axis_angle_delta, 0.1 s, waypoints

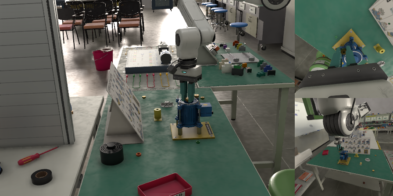R 711 209 913, 0 1 -100, 83 -56 -1, 17. Base. Camera 866 1382 1369, 0 -93 -36, -100 2 -5

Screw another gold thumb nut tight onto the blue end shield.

position: 1.6 -1.5 0.3; rotation: -0.01 -0.04 1.00 11.1; gripper: 0.0
base: 0.0 0.0 0.0
